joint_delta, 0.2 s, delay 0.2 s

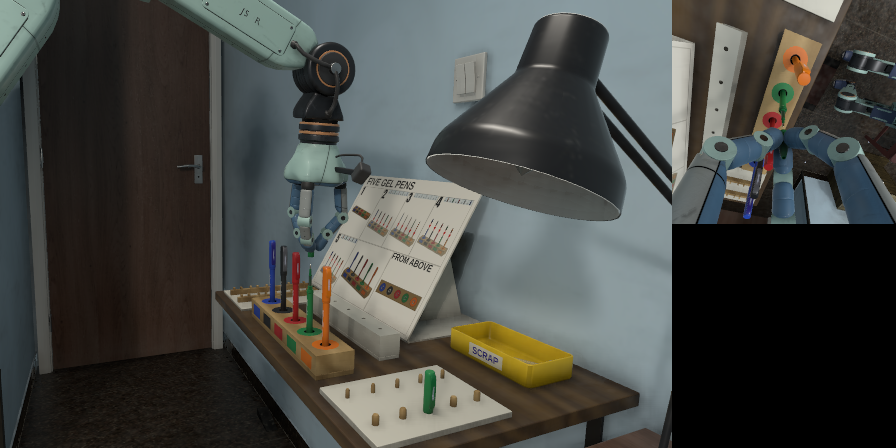R joints 11 13 92 7 65 -172, 466 -74 180, -1 7 -100, -93 37 3, 4, tips 0 -10 146, 8 4 146, -10 4 146. Torso joints 155. Base. Camera 31 -698 309, 60 79 -13, 79 -61 2

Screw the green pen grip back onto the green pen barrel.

R494499511489483509496t499510495i487496493m515490490
